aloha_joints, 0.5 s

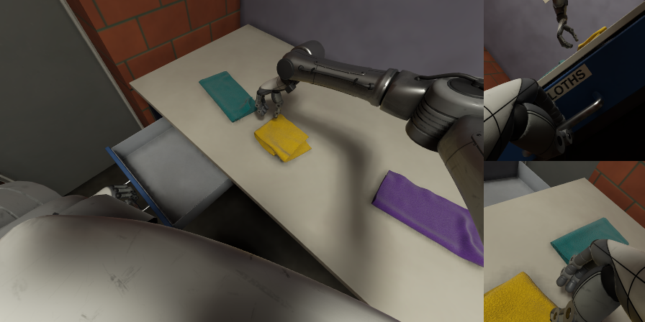R joints 81 15 -81 70 93 -53 -12, 658 138 892, -9 -16 -98, 18 97 -18, 32, tips 15 27 134, 25 75 136, 6 75 136, -11 75 132. L joints -46 34 10 86 -36 49 56, 222 504 717, 49 -22 -85, -78 33 -53, 0, tips 19 -50 131, 18 -59 135, 6 -54 133, -11 -57 131. Torso joints 746. Base. Head 22 58. Camera 118 29 1430, 49 20 -85, 37 -93 0
[-0.802, 0.585, 0.175, 1.497, -0.620, 0.860, 0.972, 0.00, 0.019, -0.050, 0.131, 0.018, -0.059, 0.135, 0.006, -0.054, 0.133, -0.011, -0.057, 0.131, 1.416, 0.269, -1.415, 1.214, 1.626, -0.928, -0.203, 0.30, 0.015, 0.027, 0.134, 0.025, 0.075, 0.136, 0.006, 0.075, 0.136, -0.011, 0.075, 0.132, 0.746, 0.000, 0.000, 0.000, 0.384, 1.011]

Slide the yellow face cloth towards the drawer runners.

[-0.806, 0.585, 0.178, 1.503, -0.620, 0.857, 0.974, 0.00, 0.021, -0.073, 0.119, 0.021, -0.041, 0.127, 0.006, -0.051, 0.131, -0.011, -0.054, 0.130, 1.407, 0.475, -1.418, 1.534, 1.434, -0.801, 0.099, 0.37, 0.015, 0.024, 0.134, 0.025, 0.078, 0.136, 0.006, 0.078, 0.136, -0.011, 0.078, 0.131, 0.746, 0.000, 0.000, 0.000, 0.383, 1.011]
